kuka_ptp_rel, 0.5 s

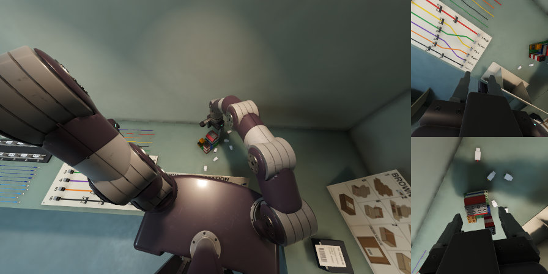R joints -29 61 24 51 0 44 65, 505 61 151, -1 -1 -100, -57 -82 1, 84. L joints 59 -3 15 125 0 43 -30, 201 420 403, 0 0 -100, 49 -87 0, 42. Torso joints 851. Base. Head 12 60. Camera 8 16 931, 49 10 -87, 21 -98 0

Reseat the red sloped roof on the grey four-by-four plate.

R: PTP_REL {A1 -0.70, A2 13.98, A3 -19.16, A4 6.12, A5 0.00, A6 -0.95, A7 0.70}
L: PTP_REL {A1 0.01, A2 -0.96, A3 1.82, A4 -0.96, A5 0.00, A6 0.10, A7 -0.01}
SET_torso({t1 0.9})
